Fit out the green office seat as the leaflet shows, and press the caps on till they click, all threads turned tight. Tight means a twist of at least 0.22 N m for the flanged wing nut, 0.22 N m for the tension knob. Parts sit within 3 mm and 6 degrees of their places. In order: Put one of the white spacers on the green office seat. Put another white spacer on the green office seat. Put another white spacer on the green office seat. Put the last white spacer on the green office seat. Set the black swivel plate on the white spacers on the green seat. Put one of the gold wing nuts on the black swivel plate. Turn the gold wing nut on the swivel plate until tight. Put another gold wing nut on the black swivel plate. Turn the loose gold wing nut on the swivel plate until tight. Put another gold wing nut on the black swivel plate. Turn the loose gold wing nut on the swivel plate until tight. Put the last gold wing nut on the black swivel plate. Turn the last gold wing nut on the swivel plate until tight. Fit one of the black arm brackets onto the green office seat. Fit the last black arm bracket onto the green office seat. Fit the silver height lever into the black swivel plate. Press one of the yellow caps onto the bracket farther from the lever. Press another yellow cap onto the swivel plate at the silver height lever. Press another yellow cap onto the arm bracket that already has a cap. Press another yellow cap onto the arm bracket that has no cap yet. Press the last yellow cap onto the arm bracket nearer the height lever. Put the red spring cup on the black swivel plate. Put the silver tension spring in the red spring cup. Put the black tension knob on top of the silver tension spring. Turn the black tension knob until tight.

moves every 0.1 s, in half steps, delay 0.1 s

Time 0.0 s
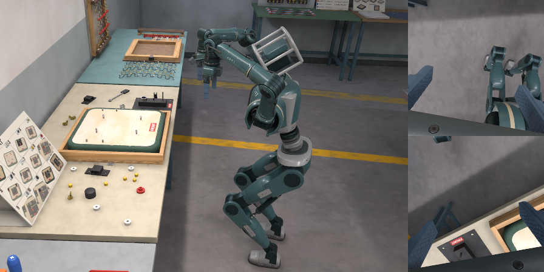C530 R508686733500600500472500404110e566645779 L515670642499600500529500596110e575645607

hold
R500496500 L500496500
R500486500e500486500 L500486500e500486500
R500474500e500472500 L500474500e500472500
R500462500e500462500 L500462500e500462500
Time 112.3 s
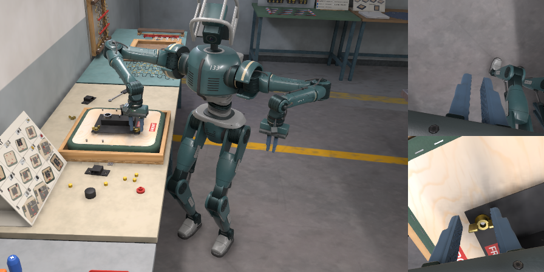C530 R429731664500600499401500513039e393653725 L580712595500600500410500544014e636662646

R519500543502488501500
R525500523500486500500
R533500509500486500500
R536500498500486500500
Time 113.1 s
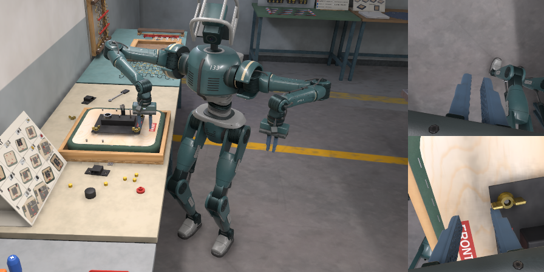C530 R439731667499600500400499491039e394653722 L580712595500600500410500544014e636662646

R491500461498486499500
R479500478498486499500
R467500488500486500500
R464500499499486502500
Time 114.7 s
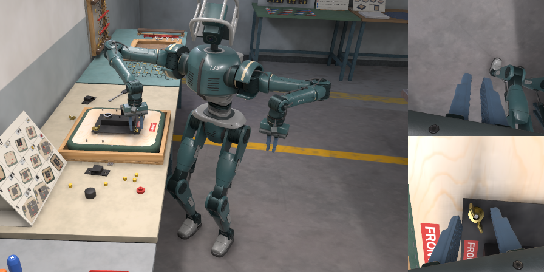C530 R428731666500600500405500469039e392654728 L580712595500600500410500544014e636662646

R498500499500500500461
hold
R500500500
hold
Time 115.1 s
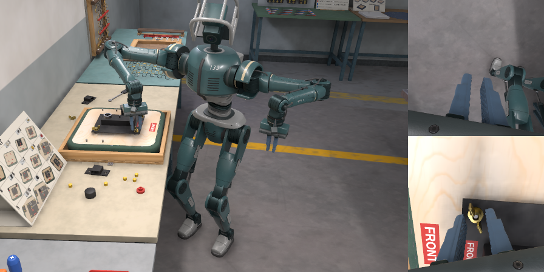C530 R428731666500600500405500469022e392654728 L580712595500600500410500544014e636662646

hold
hold
hold
hold
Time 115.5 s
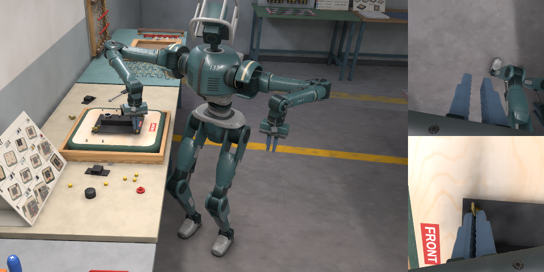C530 R428731666500600500405500469003e392654728 L580712595500600500410500544014e636662646

R500500500500522500500
R500500500500562500500
R500500500500590500500
R500500500500600500500e502496497
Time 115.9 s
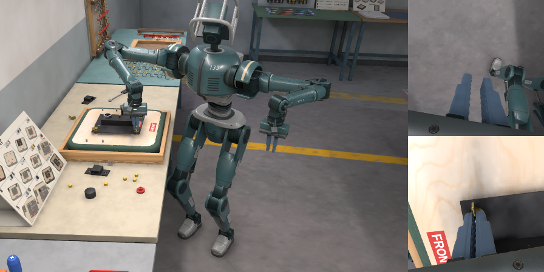C530 R428731666500600500400500498003e392654728 L580712595500600500410500544014e636662646

R500500500500592500500
R500500500500572500500
R500500500500558500500
R500500500500556500500
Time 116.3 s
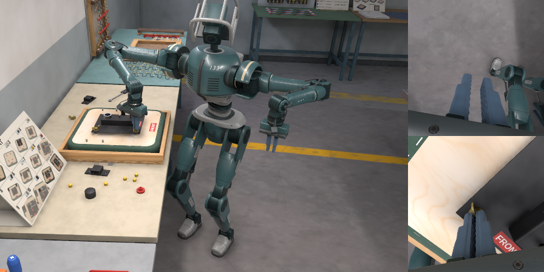C530 R428731666500600500417500555003e392654728 L580712595500600500410500544014e636662646

R500500500500544500500e502494497
hold
R500500500500506500500
hold
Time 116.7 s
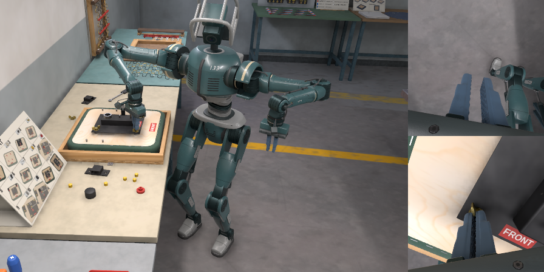C530 R428731666500600500432500574003e393653728 L580712595500600500410500544014e636662646

hold
R500500500500502500511
hold
hold
hold
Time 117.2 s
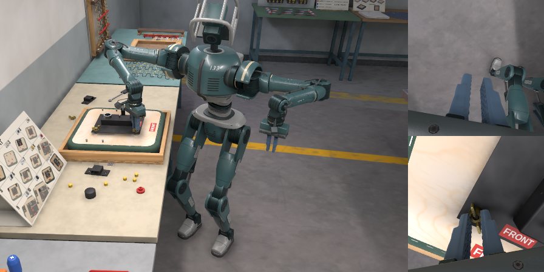C530 R428731666500600500433500574014e393653728 L580712595500600500410500544014e636662646

R500492500
R500474500
R491454506500502500516
R473436517500506500500
R446438535500512500500
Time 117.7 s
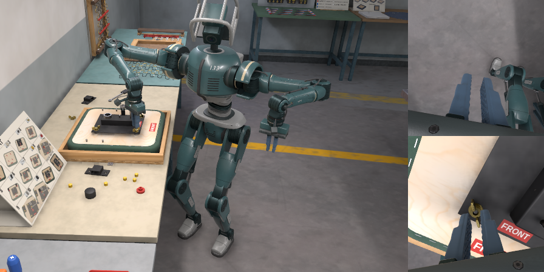C530 R427726666499600500433500575015e393652730 L580712595500600500410500544014e636662646

R417460554500516500500
R398482567500518500500
R391494570502520501500e509532597
R391500570502522501500e515532589
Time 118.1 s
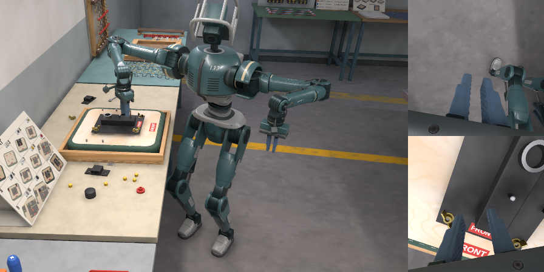C530 R411717677500600499442501581030e393655750 L580712595500600500410500544014e636662646

R392502568502522501500
R391502570502524501500
R391502570502526501500
R391502570502526501500
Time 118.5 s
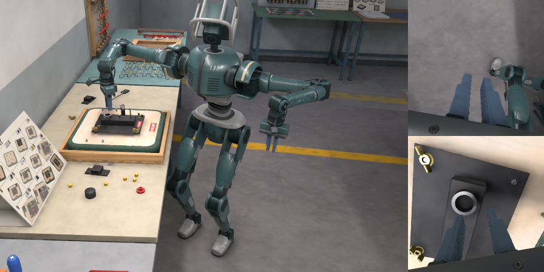C530 R388716691500600499456500590030e396662767 L580712595500600500410500544014e636662646

R391500570502526501500
R390500569502526501500
R390502572502526501500
R391506570500526503500
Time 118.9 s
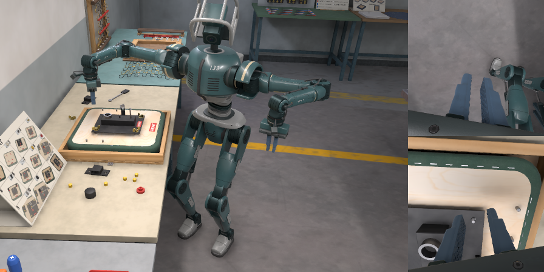C530 R365716706500600500474500597030e399667774 L580712595500600500410500544014e636662646

R391510570500526503500
R395526565502524501500
R404550559502520501500
R421578549500518503500
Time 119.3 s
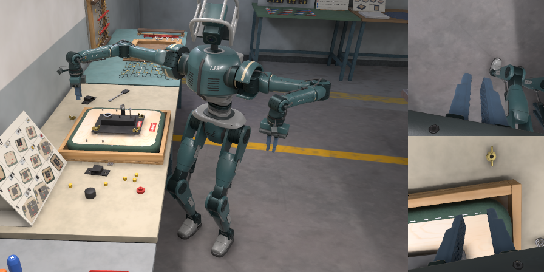C530 R342719721501600499493501600030e398666772 L580712595500600500410500544014e636662646

R444602534500518503500
R463608521500514503500
R475598514502510504500
R484570508500506503500
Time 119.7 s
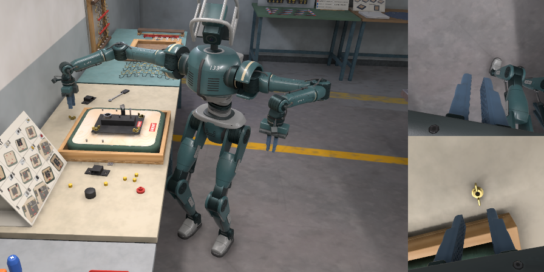C530 R329741729501600500506500600030e394668761 L580712595500600500410500544014e636662646

R493534503
hold
hold
hold
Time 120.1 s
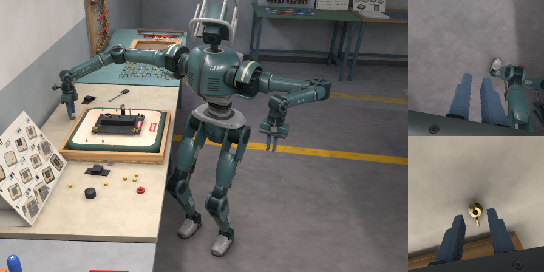C530 R328748730500600499508501600030e393669759 L580712595500600500410500544014e636662646

R500514497
R501528496500502500500
R502532497
R500526500
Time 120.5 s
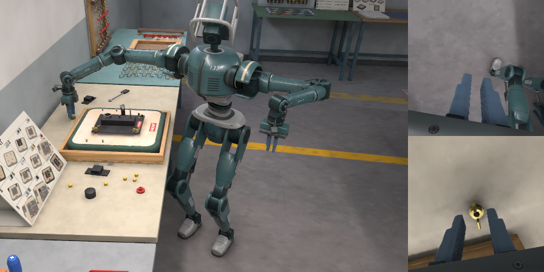C530 R328751730500600499509501600030e393670758 L580712595500600500410500544014e636662646

R500514500
hold
hold
R500498500500500500479
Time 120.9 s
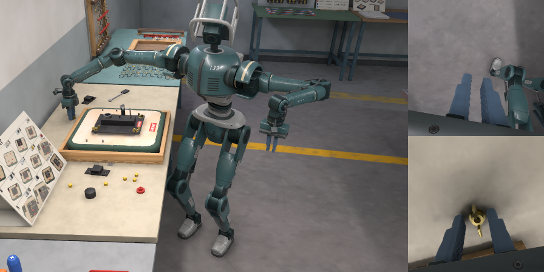C530 R328755730500600499509501600030e393672757 L580712595500600500410500544014e636662646

hold
R500500500
hold
hold
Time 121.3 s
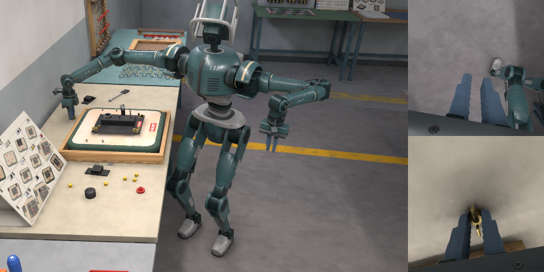C530 R328754730500600499509501600015e393672757 L580712595500600500410500544014e636662646

hold
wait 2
R504474498
R513446495
R529420486500498500500
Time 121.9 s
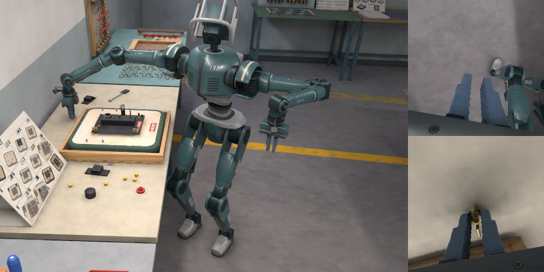C530 R329751729500600500509500600015e393671758 L580712595500600500410500544014e636662646

R548410478500496500500
R573422466500496500500
R595444460501494498500
R609464455501494498500
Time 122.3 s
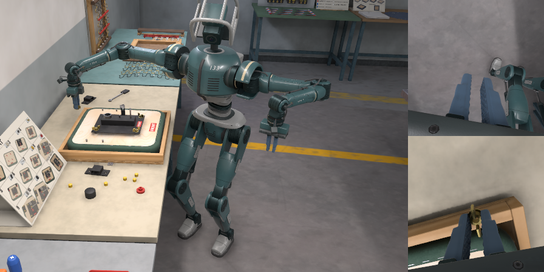C530 R341734724499600500506501600015e398668771 L580712595500600500410500544014e636662646

R614476451500494497500
R614482451500494497500
R611486451500494497500
R599490458
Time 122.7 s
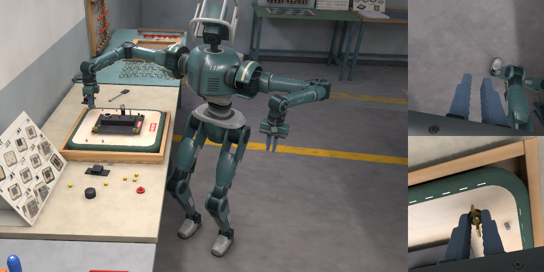C530 R367728713498600500501500600015e403670780 L580712595500600500410500544014e636662646

R583492466501496498500
R559498476
R537506482
R519506491500500497500
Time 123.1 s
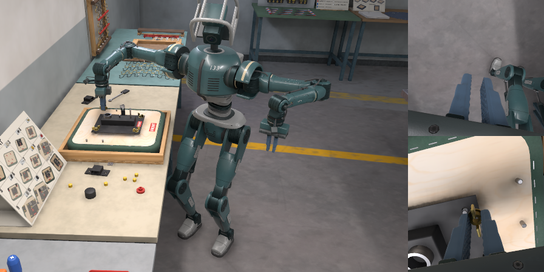C530 R380727707499600500499500600015e403670780 L580712595500600500410500544014e636662646

hold
hold
hold
R492508487
R485516477
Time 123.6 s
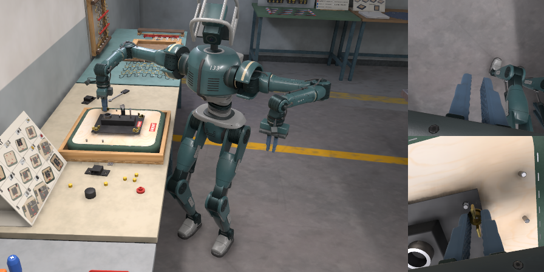C530 R381727707500600500499500600015e402670779 L580712595500600500410500544014e636662646

R487518481
R495516494
R500514500
R500512500500508500500
